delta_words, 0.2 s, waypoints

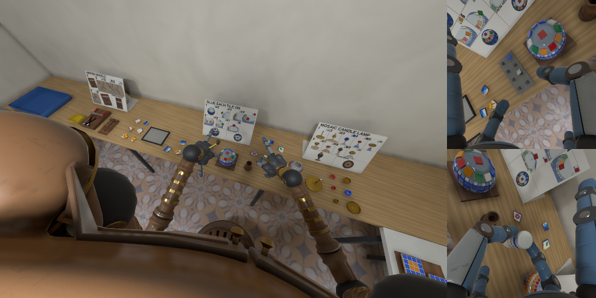R 258 811 449, -15 67 73, 98 0 21, 26, tips 0 -22 178, 127 0 173, 0 23 179, -116 0 177. L -103 799 485, 13 84 53, 96 2 -27, 80, tips 0 50 179, 140 0 163, 0 -50 179, -146 0 158. Base. Head 18 57. Camera 1040, 0 84 54, 100 0 0

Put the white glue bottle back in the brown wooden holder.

R left 42 down 14 away 26 cw 1 close 15t500510495i503500498m500486493r500500500 L left 33 up 12 near 20 tipaway 8 ccw 1 tipright 3 open 1t500500500i506500494m500500500r500500500 B500500500 E495501
